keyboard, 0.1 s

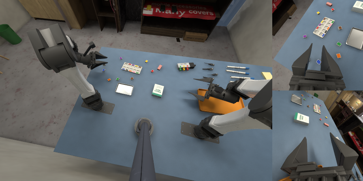R 315 516 299, -76 35 56, 26 -62 74, 75. L -194 517 494, 75 60 28, 12 29 -95, 33. Camera 1426, 0 88 47, 100 0 0

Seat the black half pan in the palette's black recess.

L> a4 f2 w3 i3 e5 j6
